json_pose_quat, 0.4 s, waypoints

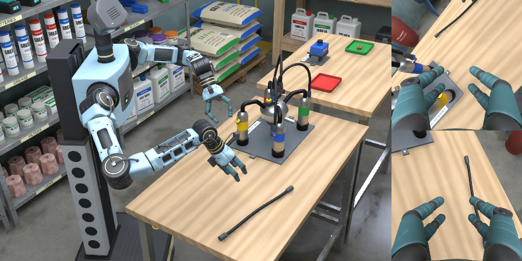R 553 -284 143, 44 20 -87, 61 -79 12, 44, tips 19 -30 131, 19 30 131, -19 30 131, -19 -30 131. L 492 9 189, 41 -47 -78, -91 -23 -34, 44, tips 19 30 131, 19 -30 131, -19 -30 131, -19 30 131. Base. Camera 608 -1632 1179, -12 84 -54, 99 11 -5
{"right": {"position": [0.553, -0.284, 0.143], "rotation": [0.022, -0.911, -0.327, -0.252], "gripper": 0.044, "thumb": [0.019, -0.030, 0.131], "index": [0.019, 0.030, 0.131], "middle": [-0.019, 0.030, 0.131], "ring": [-0.019, -0.030, 0.131]}, "left": {"position": [0.492, 0.009, 0.189], "rotation": [0.043, 0.713, -0.619, 0.327], "gripper": 0.044, "thumb": [0.019, 0.030, 0.131], "index": [0.019, -0.030, 0.131], "middle": [-0.019, -0.030, 0.131], "ring": [-0.019, 0.030, 0.131]}, "base": [0.000, 0.000, 0.000]}

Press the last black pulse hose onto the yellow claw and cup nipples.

{"right": {"position": [0.537, -0.388, 0.116], "rotation": [0.008, -0.918, -0.395, -0.040], "gripper": 0.045, "thumb": [0.019, -0.031, 0.131]}, "left": {"position": [0.439, -0.046, 0.133], "rotation": [0.017, 0.626, -0.769, 0.128], "thumb": [0.019, 0.031, 0.131], "index": [0.019, -0.031, 0.131]}}
